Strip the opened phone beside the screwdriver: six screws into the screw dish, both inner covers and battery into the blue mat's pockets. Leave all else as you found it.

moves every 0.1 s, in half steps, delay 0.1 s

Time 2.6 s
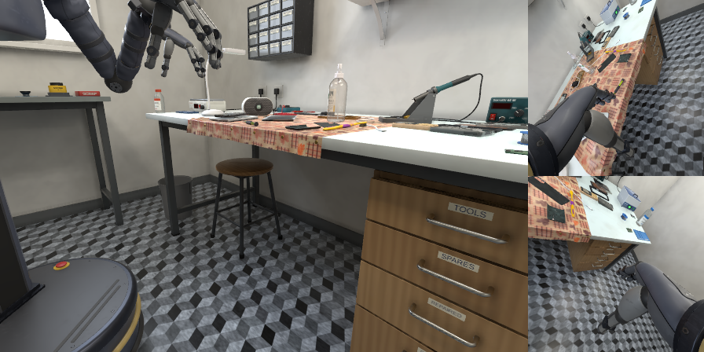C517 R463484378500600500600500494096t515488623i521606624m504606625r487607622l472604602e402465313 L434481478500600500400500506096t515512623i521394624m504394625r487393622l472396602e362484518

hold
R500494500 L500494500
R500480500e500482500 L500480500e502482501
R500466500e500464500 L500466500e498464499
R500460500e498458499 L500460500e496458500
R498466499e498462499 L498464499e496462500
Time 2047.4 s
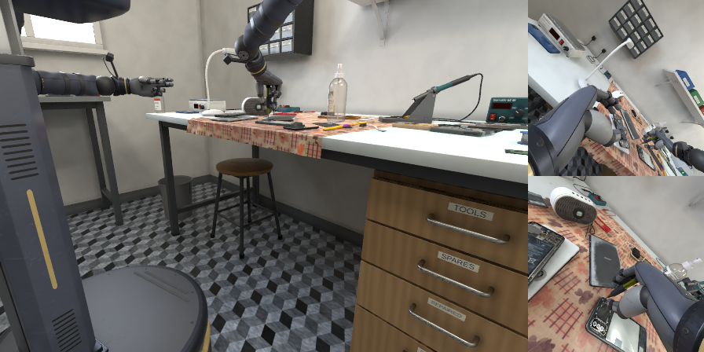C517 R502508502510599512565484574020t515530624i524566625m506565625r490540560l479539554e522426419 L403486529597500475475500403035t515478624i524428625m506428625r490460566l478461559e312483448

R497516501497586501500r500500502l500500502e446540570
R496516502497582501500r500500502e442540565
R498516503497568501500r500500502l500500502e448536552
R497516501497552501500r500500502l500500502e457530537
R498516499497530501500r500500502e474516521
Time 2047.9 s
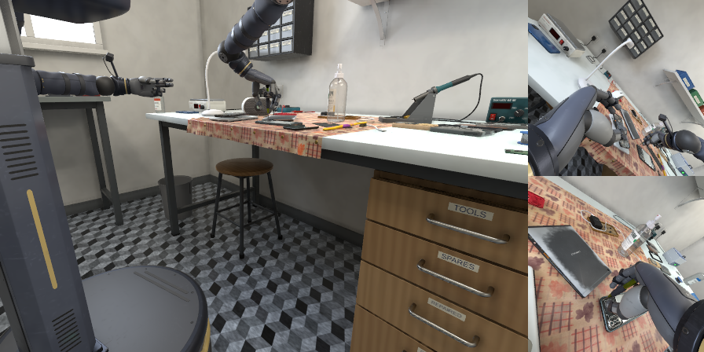C517 R501508503515599502598485511023t515528624i524566625m506565625r490540564l478539558e509435435 L403486529597500475475500403035t515478624i524428625m506428625r490460566l478461559e312483448

Re489506510
hold
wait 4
R501516498
R504516498t500504500i500495500m500496500
Rt500505500m500495500
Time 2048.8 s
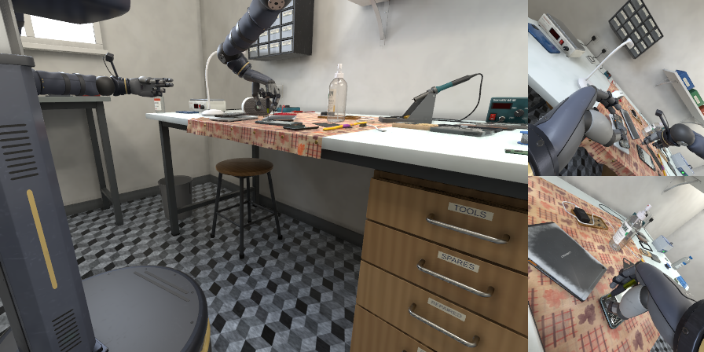C517 R501508503515599500599485498022t515528624i524566625m506565625r490540566l478539559e506436438 L403486529597500475475500403035t515478624i524428625m506428625r490460566l478461559e312483448

R501516498i500494500m500495500
Rt500504500i500494500m500495500
Rt500504500i500495500m500495500
Rt500504500m500496500
Rt500501499m500499499
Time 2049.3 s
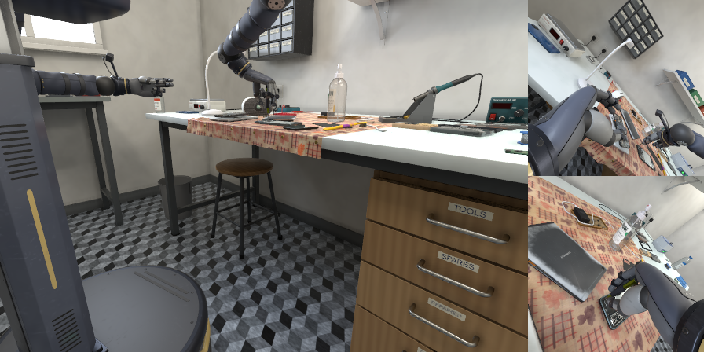C517 R502508503515599500599485498008t516535624i524558626m506557625r490540566l478539559e506436438 L403486529597500475475500403035t515478624i524428625m506428625r490460566l478461559e312483448

Rt500507497i499495498m500497498r500500499l501500499
Rt501514495i498491497m500494497r500500497l501500497
Rt502518493i498489495m499492496
Rt502516494i498490496r500500497
R499518497t502517494i497489496r500500497l501501498
Rm500495498l501501498
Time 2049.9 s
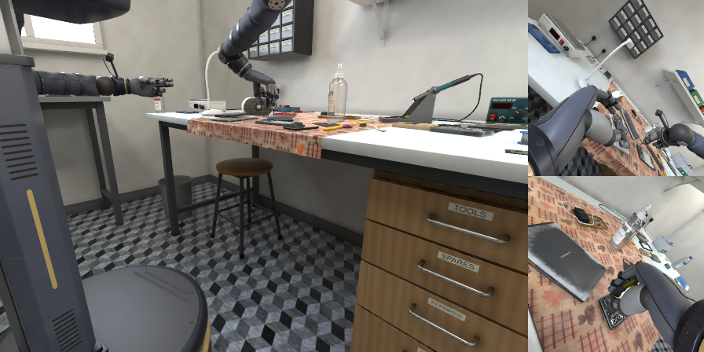C517 R502508503515599500599485498002t515538623i525556625m505554624r490540563l479539556e506436438 L403486529597500475475500403035t515478624i524428625m506428625r490460566l478461559e312483448

R499520497499494502500i497488496m501497499r500500497l500501498
R500520496499490502500r500500497l500500498
R502520497499484502500i498488496m500495498l500500498
R502520497499480502500
R500520496499476502500t502515494i497490496m500496498r500501498l500501498
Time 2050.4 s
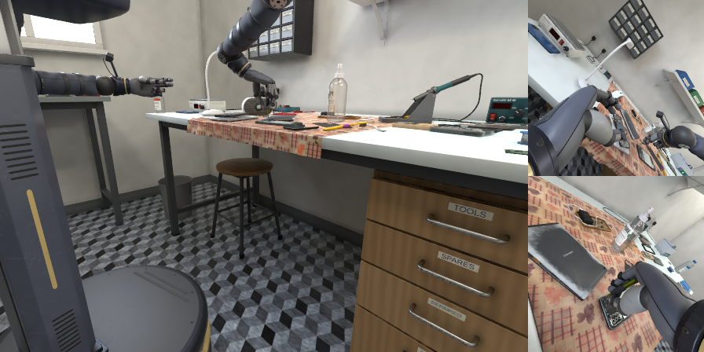C517 R501508502516599501599484505002t515538623i524557626m506553623r491540558l479540553e508436437 L403486529597500475475500403035t515478624i524428625m506428625r490460566l478461559e312483448

R502520494497474501500t502514495
R502520494497470501500t501513495i498491496m500497498
R503520495498464503500m500497499r499502499l500501499
R503520495498462503500
R502520494497460501500t502515494i497490496m500496498e522486474
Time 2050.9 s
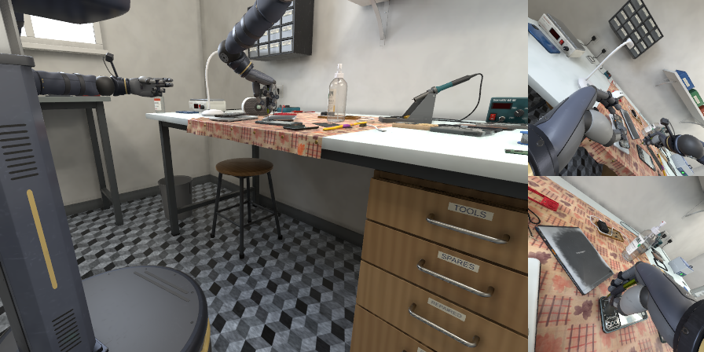C517 R502508502515599505594484531002t515538623i525557626m506553623r490541556l478541551e514433431 L403486529597500475475500403035t515478624i524428625m506428625r490460566l478461559e312483448

R500520496497460501500r500501500
R502520497496460502500t502516494i497489496m500495497
R503520495498460503500i497488496
R502520494499460502500t502517494
R502520494497458501500m499495498e518490469
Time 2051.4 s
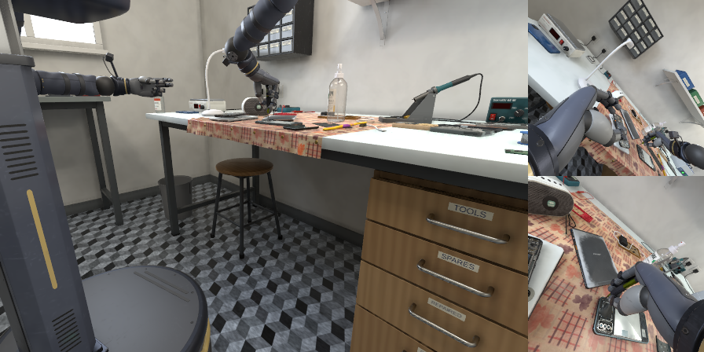C517 R502508502512599510576484563001t515538623i525557626m506552623r490543556l478542550e520429423 L403486529597500475475500403035t515478624i524428625m506428625r490460566l478461559e312483448

R503520495497458501500t501516494e516488472
R503520495499460502500t501514495i497489496m500496498e515486474
R503520495498460503500t501513496i498490497m500497499e514490471
R503520495496460502500t501511496i498491497m500498499e511492476
R503520495497460501500t501510496m500498499e509492479
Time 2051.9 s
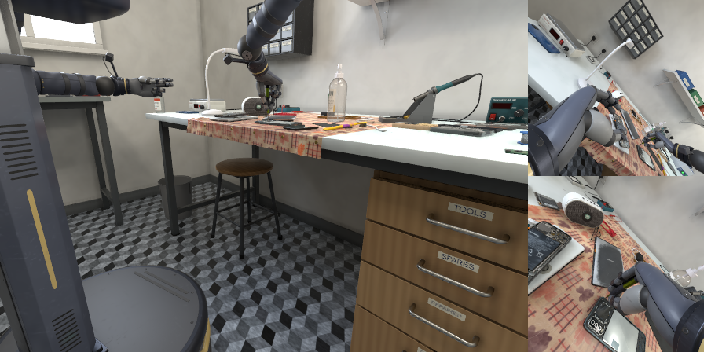C517 R502508502508599514547484587001t515538624i525557626m506552623r490543556l478542550e525424414 L403486529597500475475500403035t515478624i524428625m506428625r490460566l478461559e312483448

R503520495497462501500t501508497i497492497m500499499e507488485
R503520495497464501500t501506498i498493498
R503520495497466501500t501508498m500499500
R503520495497470501500t501510497i498491497m500498500
R502520497496476502500t501511496m500498499
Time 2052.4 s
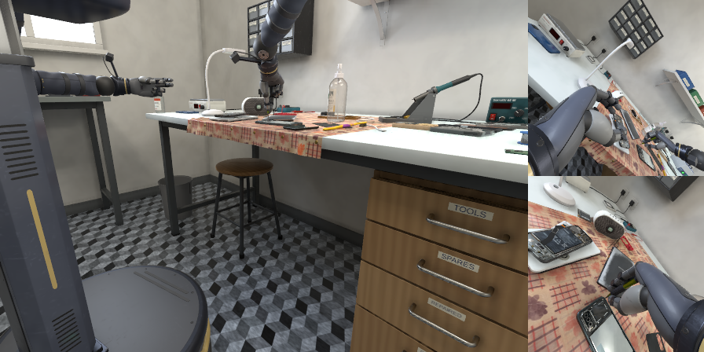C517 R502508501503599516514484598002t515538624i525557626m506553623r490543556l478542550e527419410 L403486529597500475475500403035t515478624i524428625m506428625r490460566l478461559e312483448

R502520497496480502500t501510497m500497499
R502520497497482501500t501508497m500498499
R502520497497486501500t501507498i498492497m500499500
Rt501506498
R500520496497498501500i498493498l500500501
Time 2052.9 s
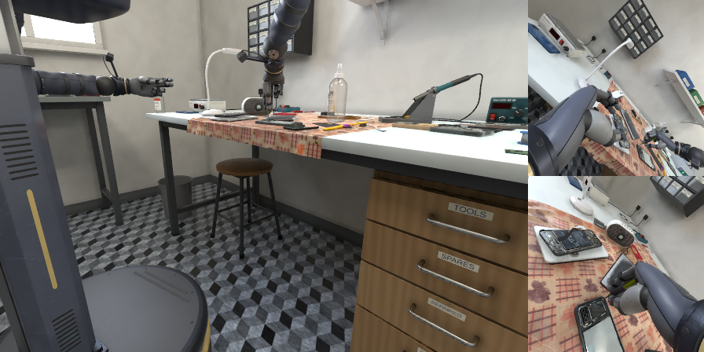C517 R503508501500599516496484599002t515538624i525557626m506553624r490543556l478542550e527415411 L403486529597500475475500403035t515478624i524428625m506428625r490460566l478461559e312483448

hold
hold
R502518497t501503499i499496499
R501516498497504501500t500499500i500500499m500499500l500500499
R499516497497520501500t500498500i500501500m500502500
R498516496497540501500t500497500i500503500m500503500
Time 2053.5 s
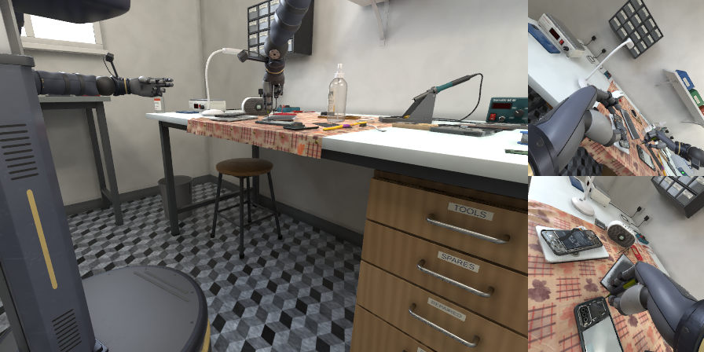C517 R503508502500599516496484599003t515537624i525558626m506553624r490543556l478542551e527415411 L403486529597500475475500403035t515478624i524428625m506428625r490460566l478461559e312483448

R497516498497560501500t500497500i500504500m500505500e494542506
R496516500499576502500t500492500i500509499m500510501r500499502l501499502e484544528
R493516500500584500500t500494500i499508499m500512501r500500504l501499503e475546546
R496516500498586499500i499504499m501508501r500499504l501498506e467544559
R496516500497586501500m501503501r500497504l501498504e459542567
